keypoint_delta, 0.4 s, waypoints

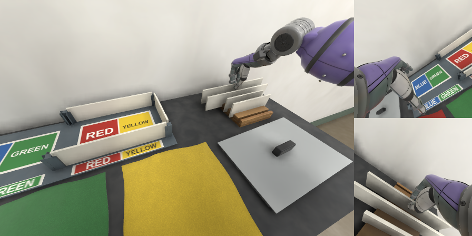R 229 258 494, -3 100 8, -36 -8 93, 1, tips 15 37 124, 20 53 125, 4 54 125, -12 53 122. L -454 106 109, 0 100 0, 34 0 -94, 96, tips 15 12 123, 21 -106 124, 4 -106 125, -12 -107 122. Base. Head -20 41. Camera 334, 0 66 75, 100 0 0

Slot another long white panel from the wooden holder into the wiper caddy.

R501486499496500507500500498t502521492i500489495m500496498r501495497 L500500500500500500500500500 B500500500
